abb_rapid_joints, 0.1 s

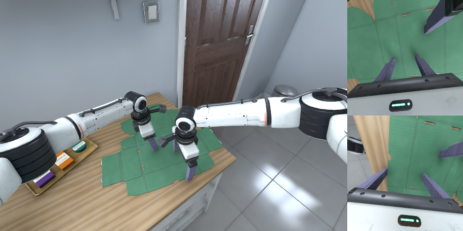R joints 83 21 -108 84 83 -67 -38, 487 -85 796, 5 1 -100, 97 24 5, 124. L joints 73 5 -89 45 80 -68 -36, 609 33 799, 12 -15 -98, -97 -24 -8, 70. Torso joints 380. Base. Camera 150 -10 1357, 75 -9 -66, -12 -99 0
T_ROB_R: MoveAbsJ [83.1,20.7,-108.4,84.1,83.3,-67.2,-37.6], vmax, fine, tool0;
T_ROB_R: g_MoveTo 124.4;
T_ROB_L: MoveAbsJ [73.4,5.1,-88.6,45.3,80.5,-67.8,-35.9], vmax, fine, tool0;
T_ROB_L: g_MoveTo 69.8;
Set_torso [380.0];
Set_base [0.0,0.0,0.0];

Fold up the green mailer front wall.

T_ROB_R: MoveAbsJ [83.0,19.8,-107.9,82.0,83.5,-67.1,-38.9], vmax, fine, tool0;
T_ROB_R: g_MoveTo 124.0;
T_ROB_L: MoveAbsJ [71.8,4.9,-89.7,45.2,78.9,-65.1,-35.1], vmax, fine, tool0;
T_ROB_L: g_MoveTo 70.5;
Set_torso [378.9];
